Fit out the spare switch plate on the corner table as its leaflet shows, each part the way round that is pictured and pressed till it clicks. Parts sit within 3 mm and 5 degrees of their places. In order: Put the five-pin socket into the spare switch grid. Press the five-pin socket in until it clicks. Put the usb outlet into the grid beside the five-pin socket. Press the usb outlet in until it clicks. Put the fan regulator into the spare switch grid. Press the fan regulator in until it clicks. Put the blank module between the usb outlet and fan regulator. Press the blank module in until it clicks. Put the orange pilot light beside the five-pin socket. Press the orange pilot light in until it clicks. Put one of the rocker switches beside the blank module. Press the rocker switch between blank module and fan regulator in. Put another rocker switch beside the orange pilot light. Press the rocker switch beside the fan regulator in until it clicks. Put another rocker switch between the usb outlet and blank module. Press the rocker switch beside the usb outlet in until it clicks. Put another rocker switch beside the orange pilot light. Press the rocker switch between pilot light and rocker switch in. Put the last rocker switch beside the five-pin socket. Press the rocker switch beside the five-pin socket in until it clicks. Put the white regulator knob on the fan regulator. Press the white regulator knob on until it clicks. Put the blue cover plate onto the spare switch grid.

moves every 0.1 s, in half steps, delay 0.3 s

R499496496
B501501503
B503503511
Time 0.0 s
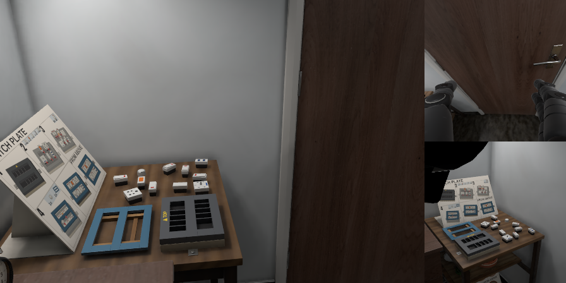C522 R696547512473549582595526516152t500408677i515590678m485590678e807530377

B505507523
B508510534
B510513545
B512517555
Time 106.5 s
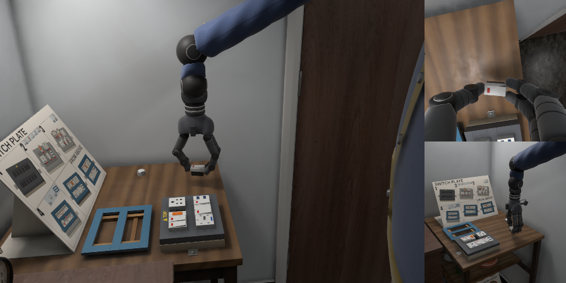C522 R486624506499600501599501486039t500468676i515530678m485531678e579483515

R479492386497486499500t500503499i500498500e442504488
R477494387497484499500m500497500
R478504393498486501500m500496499
R482510408498488501500t500505499i500496499m500495499
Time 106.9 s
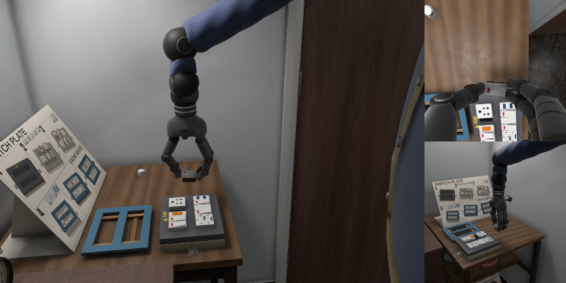C522 R480617480499600501600501498039t500469677i515530678m485531678e570482514

R487514428498490501500
R490510452500494500500i500497499
R496504474t500504499m500496499
R500500489
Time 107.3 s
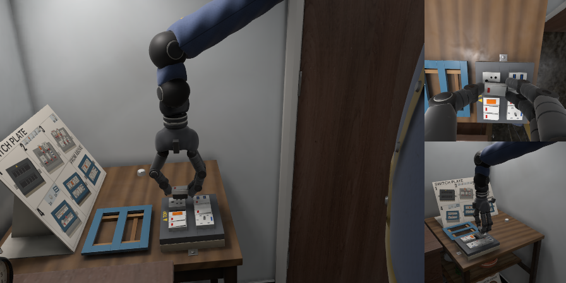C522 R476618461499600500600501507040t500468676i515530678m485531678e557484511

R501496497498500501500
hold
R501498497
R502502499500498500500
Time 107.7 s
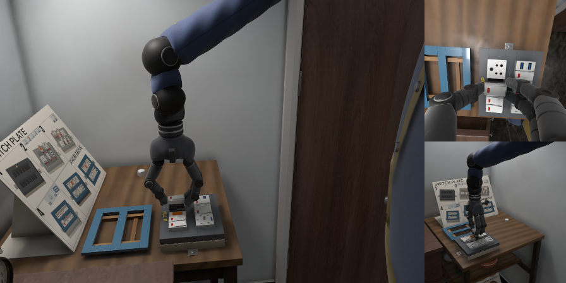C522 R474620453500600500599501510040t500468676i515530678m485531678e553486509

R502508499499496498500
R502512499e495502498
R501516497
R499514498
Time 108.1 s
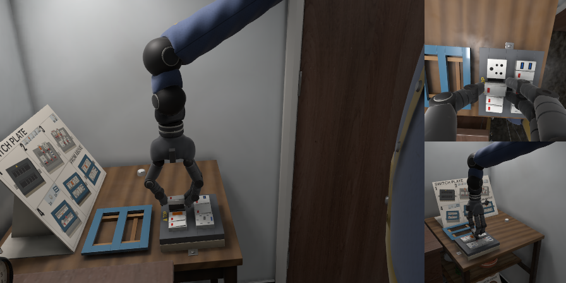C522 R474620453499600499599501511040t500468676i515530678m485531678e553486509

R501514497
R501510497
R503508497
R503504497
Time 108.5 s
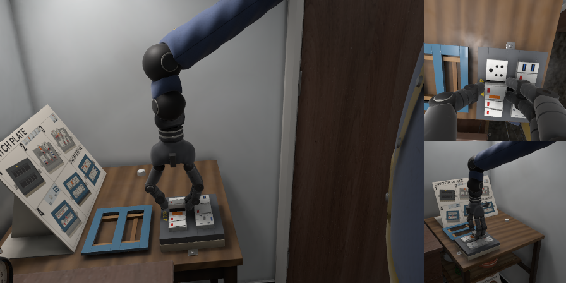C522 R475623453500600498599500512040t500468676i515530678m485531678e552487509

Rt500505499
Rt500506499i500496500m500495499
hold
Rt500505499i500497499m500496499
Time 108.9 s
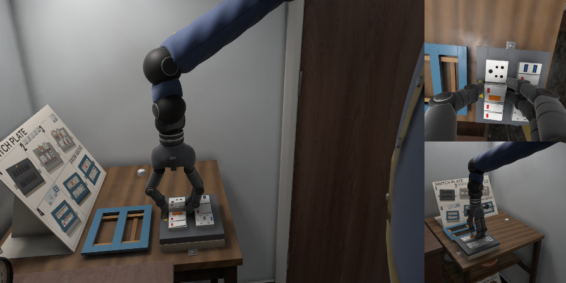C522 R475625453500600498599500512040t500468676i515530677m485531678e551488509

R501500497t500501500i500499500m500499500
Rt500499500i500501500m500501500
Rt500497500i500502500m500502500
Rt500497500i500503500m500503500
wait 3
R501494497m500502500
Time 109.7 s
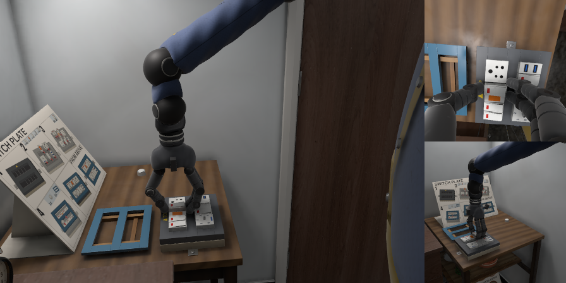C522 R475626453500600498599500512044t500466677i515532677m485533678e551488509

R501488497
R501482497
R503472497t500499500
R506466498501500497500
R517468500503500490500
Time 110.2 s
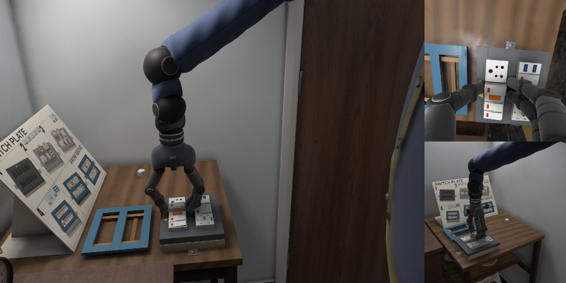C522 R475625453500600498599500512047t500465677i515533678m485534678e552488509

R530476501504502483500i500501501
R537486501505502479500
R534494500503502480500
R522502500503502486500m500499500
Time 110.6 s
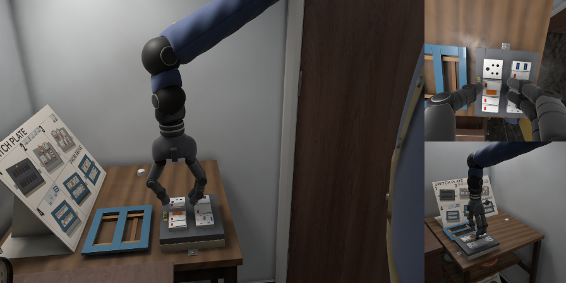C522 R477619453504600500599496512048t500464677i515534678m485535678e552485509

R508508499
R503516497
R503522497
R503524497
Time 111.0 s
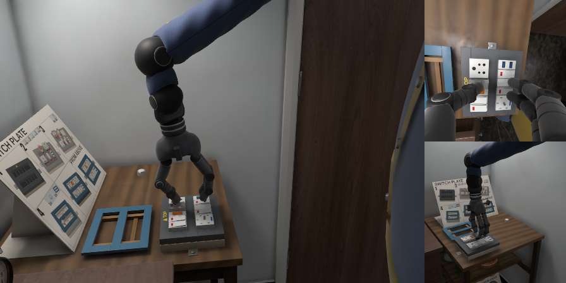C522 R483619454515599501598485510048t500464677i515535678m485535678e548484508

R503522497e495510498
R506524498e492510497
R506520498t500497502
R507520497t500495502
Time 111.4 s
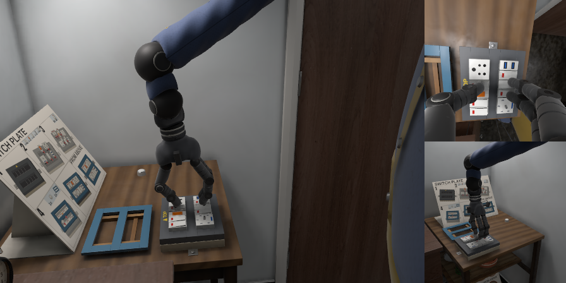C522 R483622454515599502598485510046t500466676i515535678m485534678e547486507

Rt500494503
Rt500493503
hold
R507514497t500498503i500495500m500496500
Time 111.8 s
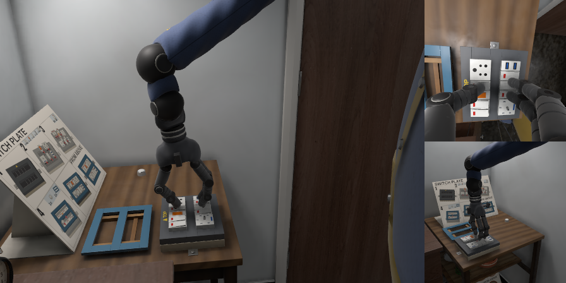C522 R482622454513599502599487510044t500468675i515535678m485534678e547486507

R507494497t500501502i500494500m500495500
R504470500500498494500t500502502i500494500m500495500
R487448522500496496500t500505500i500495500m500495500
R466438550500496500500t500504499i500496499m500497499
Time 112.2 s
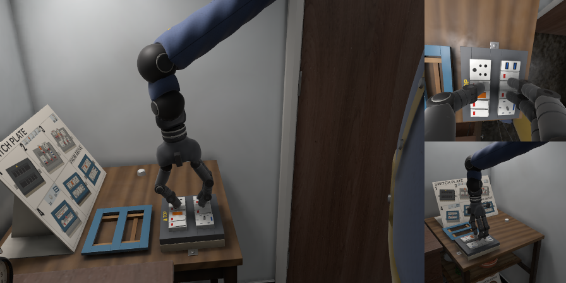C522 R482622454513599501599487510043t500467676i515532678m485532678e548486507

R452458570499494503500t500514495i500489496m500489497e506472504
R445486584499492503500t500501500i500499500m500499500
R439504590500492504500i500502501
R440512590500494506500
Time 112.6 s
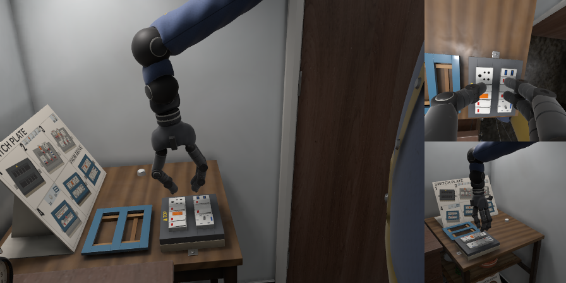C522 R479614459514599501598486512034t500471677i515527678m485528678e549481508

R440514590500492506500
R442514587500492506500e477506492
R439516586500492506500i500501500
R439516586501492508500
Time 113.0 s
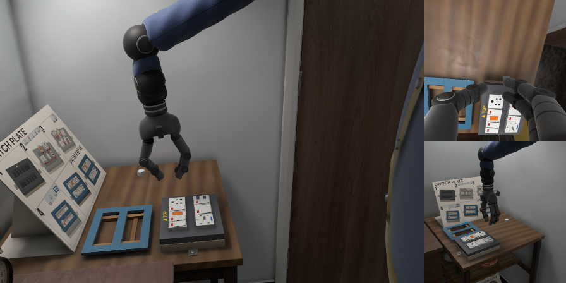C522 R466615480511599500598489518031t500472676i515526678m485526678e548479508

R442518587501492508500
R442518587501492508500
R440518588501492508500
R441516585501494508500
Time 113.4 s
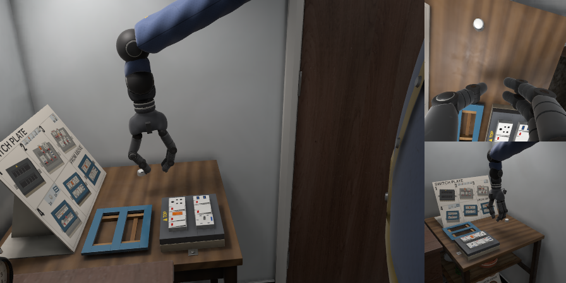C522 R453618499507600500597493524032t500472677i515526678m485526678e543481506

R447514579503494507500
R452514570503494507500
R465510552502494506500
R475504535
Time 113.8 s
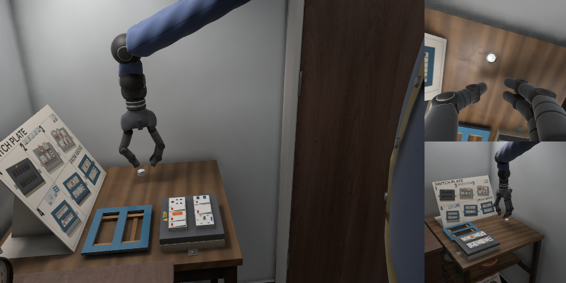C522 R440623517503600499596498529032t500472677i515527678m485526678e535485502

R487500516
hold
hold
hold
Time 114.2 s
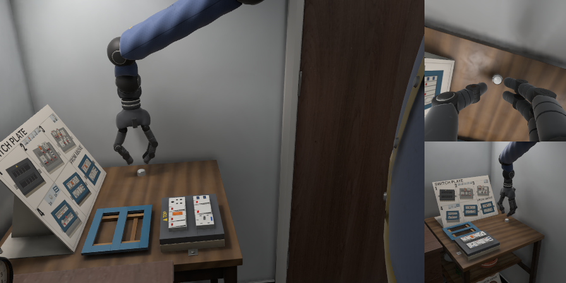C522 R433625528501600499595500532032t500472677i515527678m485526678e527489497

R506520500503500501500
R509540501
R508550499
R501542497
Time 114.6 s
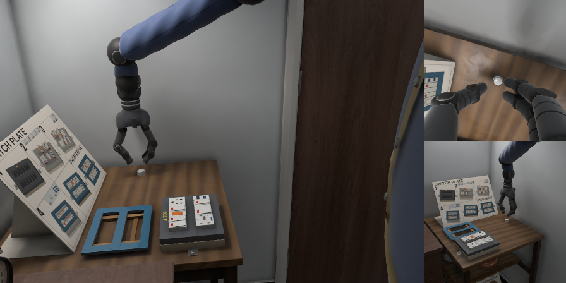C522 R433625528500600499595500532032t500472677i515527678m485526678e526489497

R503530497
R501516497
hold
R503502497
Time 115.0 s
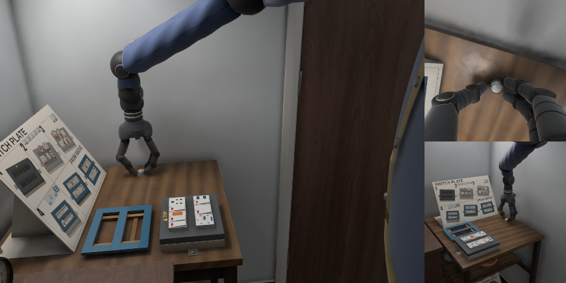C522 R434636529500600500595500532032t500472677i515527678m485526678e525495496

hold
hold
R502502495t500504500i500495500m500496500e486506491
hold
R504502494t500504500
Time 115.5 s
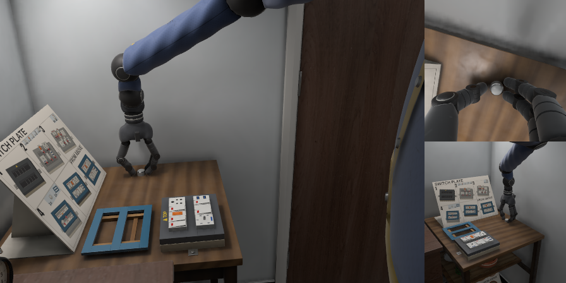C522 R434637529500600500595500532032t500472676i515527678m485526678e525496495

Rt500504500i500495500m500496500
Rt500504500i500495500m500496500
Rt500505500m500496500
Rt500505500i500495500m500496500
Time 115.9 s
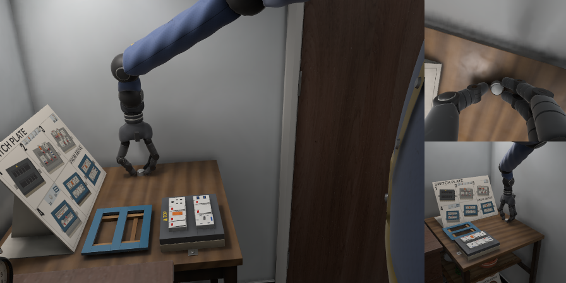C522 R434637528499600500595501532025t500475676i515522678m485523678e524495495

R506498498t500499500i500499500m500499500
R506478498t500503499i500498499
R506454493t500506497i500497498m500497498
R519436467502502499500t500509497i500495498m500495498
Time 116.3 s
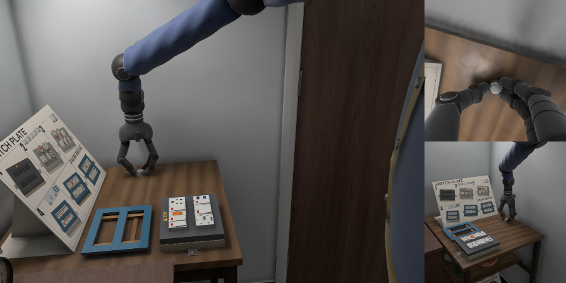C522 R434637528499600500595501532020t500477677i515518678m485520678e525495495

R541438435502504499500
R557452415500506500500
R563470407497506499500t500506498
R563484403497508499500i500494498
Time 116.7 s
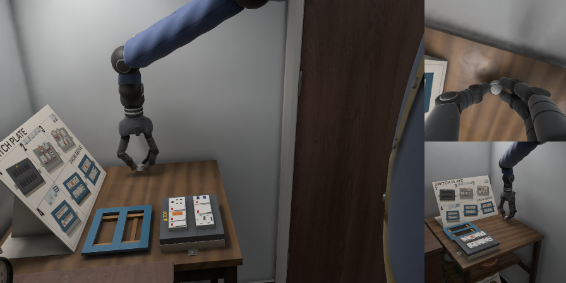C522 R436630526499600501595500532018t500478676i515518678m485519677e529490499

R563490403497508499500
R563492403497506499500e541494516
R564492404497506499500
R564494400497506499500
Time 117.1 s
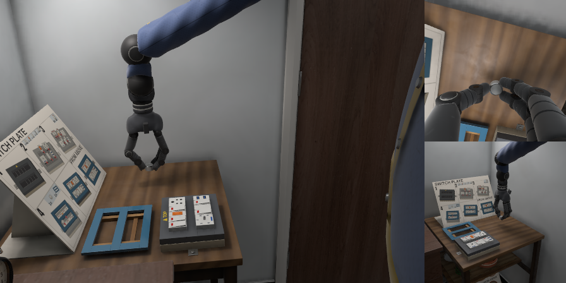C522 R448623508499600501596501527018t500478676i515518678m485519677e544484506

R565494402497508499500
R565494402497508499500
R564494404499506498500
R563496403499506498500e512504504
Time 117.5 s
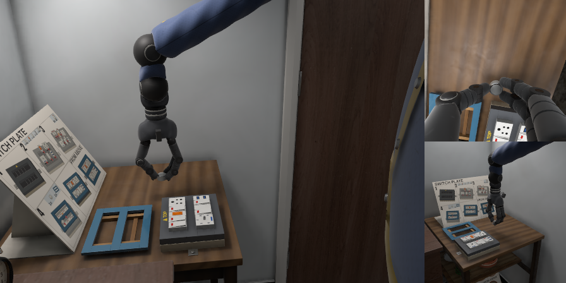C522 R461621488499600501597501523018t500478676i515518678m485519677e554483510

R563496403497506499500
R565496402497506499500
R560494406497506499500
R557496409499506498500
